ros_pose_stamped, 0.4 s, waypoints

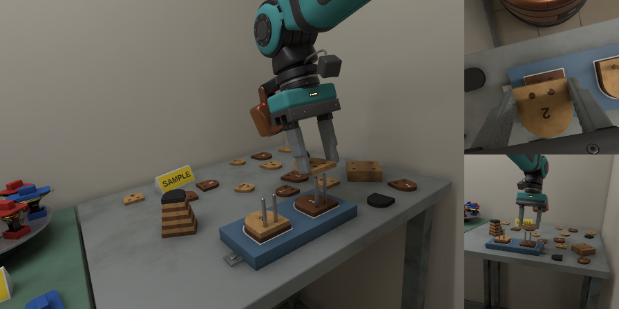R 519 158 109, -25 -12 -96, -43 90 0, 56. Camera 93 328 263, 96 -7 -28, -10 -99 -11
pose: {position: {x: 0.5191, y: 0.1579, z: 0.1086}, orientation: {x: 0.218, y: -0.966, z: 0.031, w: 0.136}}
gripper: {position: 0.0558}

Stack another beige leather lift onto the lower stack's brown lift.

pose: {position: {x: 0.5165, y: 0.1590, z: 0.0970}, orientation: {x: 0.218, y: -0.966, z: 0.030, w: 0.136}}
gripper: {position: 0.0448}
